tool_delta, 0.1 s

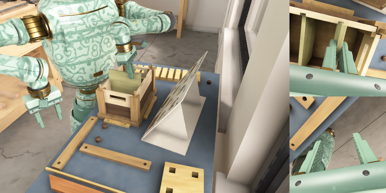R -344 527 560, -1 100 0, -74 -1 -67, 56. L -55 481 799, 20 98 -6, -31 0 -95, 8. Base. Camera 682, 0 60 80, 100 0 0

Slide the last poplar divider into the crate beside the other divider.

R500500500 L492500536500500500492
